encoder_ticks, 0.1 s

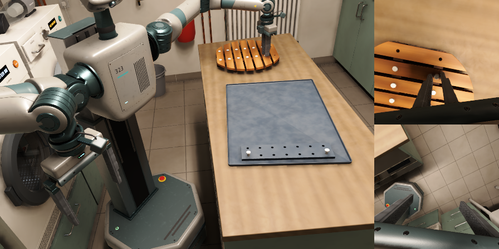R joints -5 113 17 124 -65 87 -143, 403 -449 244, 0 0 -100, 0 -100 0, 128. L joints 74 102 -82 83 -85 82 33, 321 805 54, 0 0 -100, 79 -62 0, 22. Torso joints 670. Base. Camera 901 -672 791, -51 62 -60, 82 56 -12
1997,3330,2240,3454,1312,3038,423,128,2885,3212,1114,2996,1076,2983,2421,22,670,0,0,2048

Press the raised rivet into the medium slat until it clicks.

1997,3330,2240,3455,1312,3037,423,128,2883,3212,1110,2996,1076,2977,2421,23,671,0,0,2048
